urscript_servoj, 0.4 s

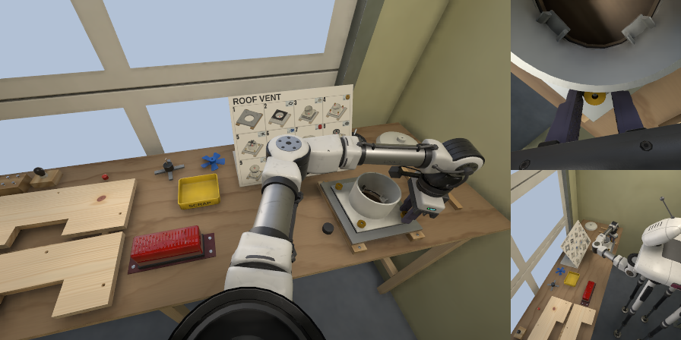R joints 12 86 88 90 -86 -91 12, 550 -469 59, 0 -1 -100, 92 -39 1, 30. Torso joints 664. Base. Camera 249 -7 606, 68 -6 -73, -9 -100 0
servoj([0.2019, 1.5049, 1.5362, 1.5672, -1.5004, -1.5966, 0.2050])
rq_move(185)
set_torso([0.664])
set_base([0.000, 0.000, 0.0000])

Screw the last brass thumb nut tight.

servoj([0.2048, 1.5011, 1.5203, 1.5649, -1.4959, -1.6169, -0.7660])
set_torso([0.660])
